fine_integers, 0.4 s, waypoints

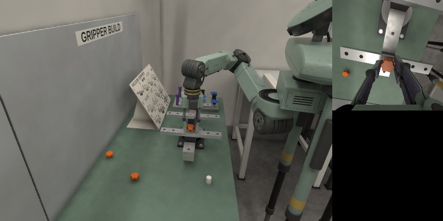R 536 45 171, 0 0 -100, -93 -37 0, 32. Base. Camera 355 824 644, 31 -84 -45, -94 -35 -1
53623,4536,17136,-26023,17597,-28,3234,0,0,0

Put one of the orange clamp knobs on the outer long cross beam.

53621,4535,17036,-26223,17287,-29,4254,12,6,2
